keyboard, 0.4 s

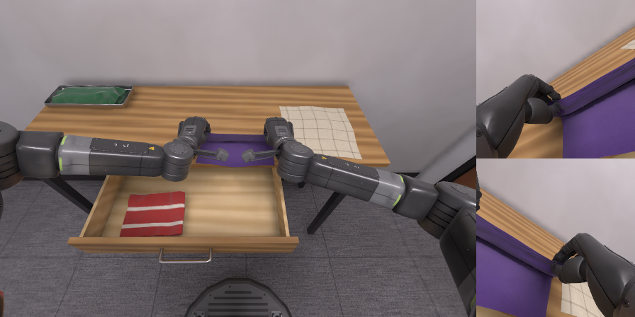R 91 495 472, -9 86 50, -2 -50 86, 0, tips 14 49 122, 17 57 126, 4 54 125, -13 49 121, -27 52 110. L -106 498 478, 9 86 51, -2 51 -86, 0, tips 16 -52 120, 24 -57 126, 3 -52 124, -13 -49 121, -28 -51 110. Base. Head 0 50. Camera 1379, 0 79 61, 100 0 0

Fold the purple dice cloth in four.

R> a1 f26 s32 i8 j1 L> f24 s31 i8 l1
